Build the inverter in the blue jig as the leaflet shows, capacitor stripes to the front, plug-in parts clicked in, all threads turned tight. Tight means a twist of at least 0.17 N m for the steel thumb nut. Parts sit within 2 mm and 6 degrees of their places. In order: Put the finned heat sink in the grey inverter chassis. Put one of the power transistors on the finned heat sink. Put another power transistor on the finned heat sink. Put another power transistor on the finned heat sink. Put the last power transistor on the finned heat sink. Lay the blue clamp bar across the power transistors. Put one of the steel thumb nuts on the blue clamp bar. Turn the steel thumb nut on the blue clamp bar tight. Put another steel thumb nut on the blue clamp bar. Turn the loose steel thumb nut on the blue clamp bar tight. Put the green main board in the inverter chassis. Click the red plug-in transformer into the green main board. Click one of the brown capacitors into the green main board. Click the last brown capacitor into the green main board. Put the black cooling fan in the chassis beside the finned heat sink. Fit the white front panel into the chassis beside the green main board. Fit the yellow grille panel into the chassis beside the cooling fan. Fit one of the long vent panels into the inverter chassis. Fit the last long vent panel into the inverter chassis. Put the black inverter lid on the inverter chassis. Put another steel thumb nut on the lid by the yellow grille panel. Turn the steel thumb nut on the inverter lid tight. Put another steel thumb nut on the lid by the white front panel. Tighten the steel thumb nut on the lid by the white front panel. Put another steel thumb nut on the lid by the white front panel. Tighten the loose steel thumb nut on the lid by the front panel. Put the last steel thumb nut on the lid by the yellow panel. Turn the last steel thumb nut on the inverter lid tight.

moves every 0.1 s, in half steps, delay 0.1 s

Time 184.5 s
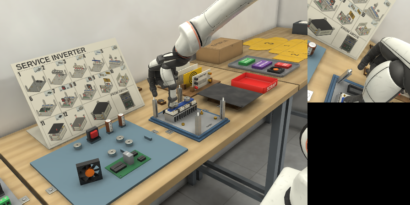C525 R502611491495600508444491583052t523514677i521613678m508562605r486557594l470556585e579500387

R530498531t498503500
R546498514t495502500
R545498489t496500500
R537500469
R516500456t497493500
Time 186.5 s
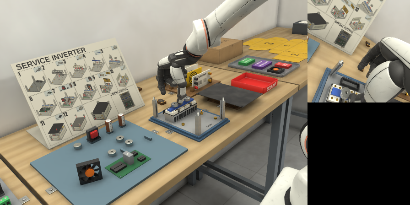C525 R510610491494599509444490582045t514522676i521613678m508562605r486557594l470556585e583499383

R456502504t509499501
R462502526t508504501
R484500540t505508501
R508500543t501509500
R530498531t499506500
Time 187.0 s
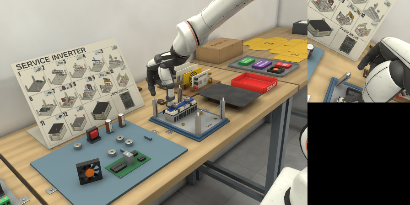C525 R501611493495600507444491583051t525516677i521613678m508562605r486557594l470556585e578500389

R544498514t496503500
R543498490t497500500
R537500469t496496500
R518500455t497492500
R494500450t500490500
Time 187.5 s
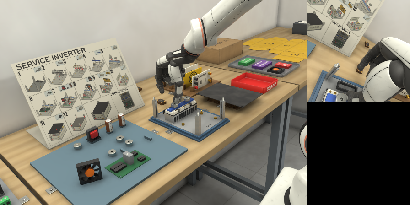C525 R510611496494599508444490582039t520527676i521613678m508562605r486557594l470556585e581499387

R472502460t503491500
R457504479t507494501
R456502506t508499501
R462500528t506503501
R484500540t503506500
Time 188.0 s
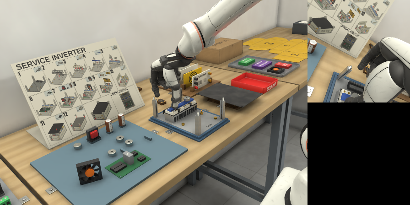C525 R504611489495600508444491583054t521512677i521613678m508562605r486557594l470556585e581499385

R508500541t500506500
R530498531t498505500
R544496514t494503500
R545498489t495501500
R537500469
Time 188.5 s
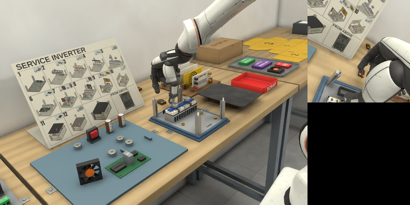C525 R506611498494600507445491583043t525524677i521613678m508562605r486557594l470556585e579500390

R516500456t497493500
R494500452t500492500
R487500462t503491500
Rt507494500
Rt507497500
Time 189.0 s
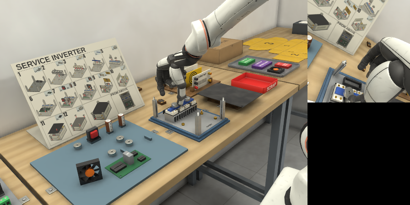C525 R509610489494599508444490582048t516518676i521613678m508562605r486557594l470556585e583499383

Rt505500500
Rt502502500
R487500498t499504500
R465500495
R459498508
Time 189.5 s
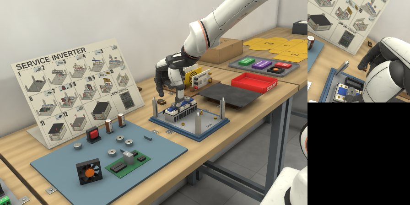C525 R508611488494600508444490583050t522516676i521613678m508562605r486557594l470556585e583499383

R465500529t500505501
R487500541t500504501
R508498543
R530498531t499501500
R546498514t499499499
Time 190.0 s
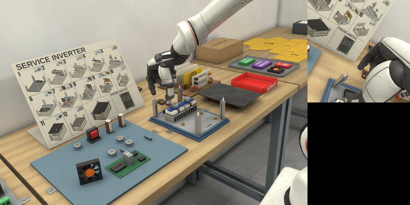C525 R502611496495600507444491583045t522521677i521613678m508562605r486557594l470556585e578500390

R545498489
R537498469t498495500
R517498458t500494500
R494502452t502493501
R472504462t504493501
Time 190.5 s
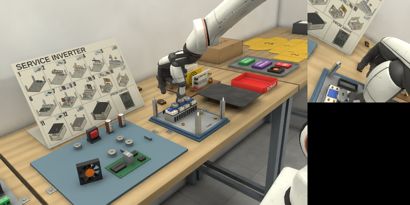C525 R511610493494599508444490582042t518524676i521613678m508562605r486557594l470556585e582499385

R457504479t507494501
R456504504t509498501
R464504527t507503500
R484500540t503504500
R508498543t500504500
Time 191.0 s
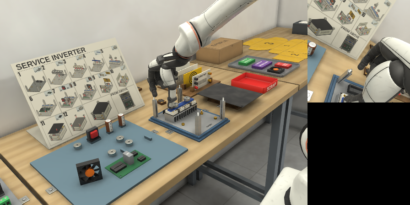C525 R502611491495600508444491583051t524515677i521613678m508562605r486557594l470556585e579500387

R530496531t497503500
R544498514t494502500
R545498489
R539500468t495496500
R518502453
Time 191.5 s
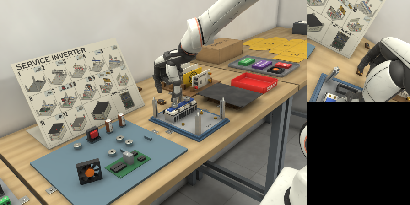C525 R508610497494600508444490583042t522525676i521613678m508562605r486557594l470556585e580500389

R496502449t500494500
R491502461t504492500
R494502481t506495501
Rt503499500
Rt501502500
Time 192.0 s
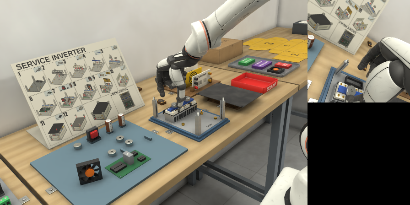C525 R510611488494600508444490583049t520517676i521613678m508562605r486557594l470556585e583499382

Ri500498498
R502492499t501506495i501493488
R504484499t501511486i502488479
R507484496500494500500t501511481i502490482
R507494496498484499500t500504489i502491490
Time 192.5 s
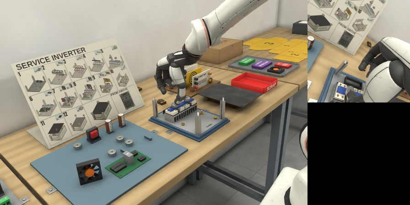C525 R510609488494600508444490582033t522528668i523602662m508562605r486557594l470556585e584498381

R505500496498478499500t500502492i501490498
R505500494498478499500t502507495i501494499
R508502491497472497500t502511496i501495500
R508506491497466497500t501510498
R509510493497462497500t500503500i499500500
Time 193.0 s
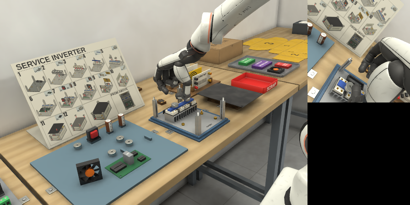C525 R511609486495600504426493567018t524538655i525593657m509562605r486557594l470556585e584499382

R508514491495460497500t499497499i500496499r500500499l500500499
R510518491495462497500t500498500i500499500l500499500
R507518494498478499500
R503518497t501504499i500497499m500500499r500500499l500500499
R502516499t501504500i500499500m500500501r500500501l500501500
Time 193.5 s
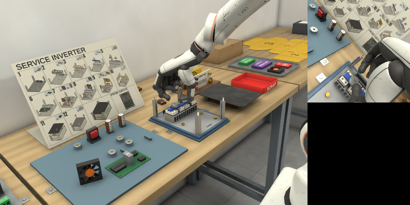C525 R513613484496600501410496544016t524539655i525591657m509561605r486557593l470555585e582500390

R502512499499500498500t501504499i500498499m500501500r500501500
R501506498t501505499i501496499m500501497r500501497l501501498
Rt500501500i500501500m500501501r500500501l501500500
R502498499m500500502r500500501
Rm500500503
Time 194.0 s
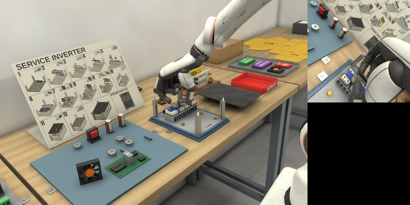C525 R513616484497600500410497544010t525544654i525589656m509562604r486557593l470556584e581500391

Rt500501500i500497500
Rt500505500i500495500
hold
Ri501495500
Rt500498500i501495500
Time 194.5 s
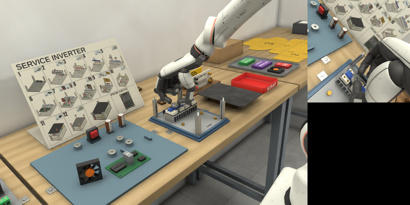C525 R513615484497600500410497544007t525546655i525587657m509562605r486557594l470556584e582500391

hold
Rt500503498i500496498
Rt501514494i502488493m500500496r500500496l500500497
Rt503523490i504480488m500499495l500500496
Rt503526488i505477486r500500496l501500496
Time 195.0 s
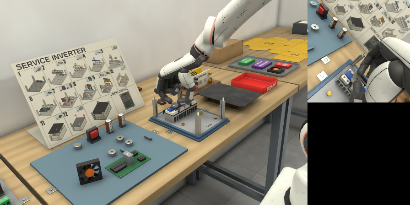C525 R513615484497600500410497544006t524546654i526584657m509562603r486557592l470556583e581500391

R501500498501502502500t504526487i504475485m500500495r500500496l501501496
R501500498501514502500t506526487m500500495r500500496
R502500501500528500500r500501496l501501497
R502500501499536498500m500500496r500501496l500501497
R504500499502536499500m500500496r500501496l500501497
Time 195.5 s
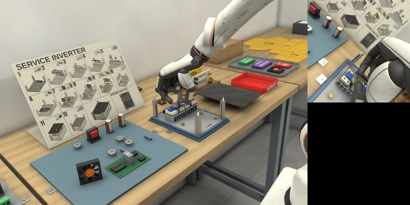C525 R513615484497600500417497556005t521547655i525584657m509561596r486558586l470557577e582500389

R504502499502536499500
R504502499500532500500m500501496r499501496l500501497
R504500499500526500500
R504500499502524499500
R504502499502522499500t507526487m500502498r500502499l500501499
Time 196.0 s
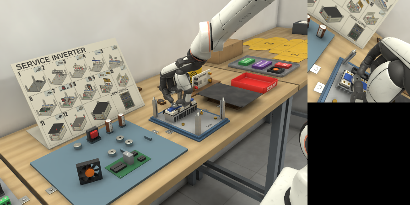C525 R514615484498600501438498578005t522547655i525584657m509562590r486559581l469559573e583499383

R502502499500522500500
R502502499500522500500
R502502499500522500500
R504502499500524500500
R504502499500526500500
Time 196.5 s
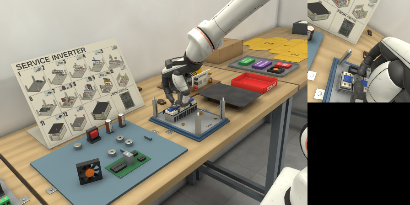C525 R514615484498600502455497589006t522547655i525584657m509564589r486560580l469560572e583498381

R504502499499530498500
R504502499499534498500
R504502499500536500500
R504502499500538500500
R504500499499540498500
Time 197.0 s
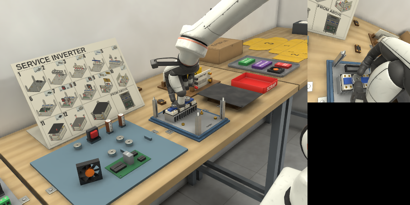C525 R514615484499600503483497599006t521547655i525584657m509564589r486560580l469560572e582499381

R503502497499554498500t508526487r499501499
R503502497500576500500
R499498502502564499500t505524489i502490496
R495498506499530498500i502489495
Rt502496502i498506507m500498517r500496514l501496512
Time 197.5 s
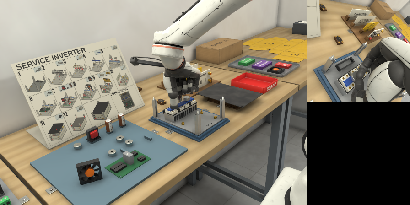C525 R515616482501600504533496594000t522553653i528569651m509564589r485561579l469560572e575500386

Rt504503499i499503503m500498516
Rt505513494i501494498m500499510r500498508l501497507
Rt507525487i504483488m500500496r500501497l501501497
R501500502500500500500t507526486i504483488m500500495r500500496l501501496
R501498504t508529485i504483489m500500496r500501496l501501496
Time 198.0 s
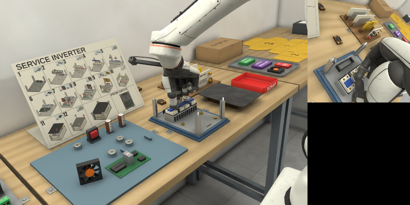C525 R515616482501600503534497594000t521552654i528568652m509562599r486557589l470556580e573500387

Rm500500496r500501496l501501497
Rt507527486m500500496l501501497
Ri504483487m500500496r500501496l500501497
Rt507525486i504484487m500500497
Rt506515491i502495493m500500501r500500501l501499501
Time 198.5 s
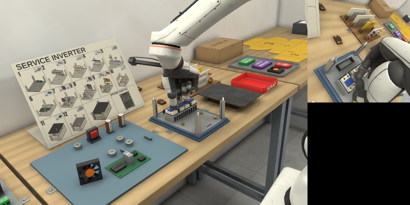C525 R514616482501600503534496594000t520554654i528567654m510562594r486558583l470558575e574500387

Rt504498498i499514500m500498505r500499503l500500504
Rt503487501i498525503m499500512r500499509l500499506
Rt503485502i496525505m499500509l500499505
Rt502488502i497514503m499501507r500500506
Rt500496500r500500503l500500502
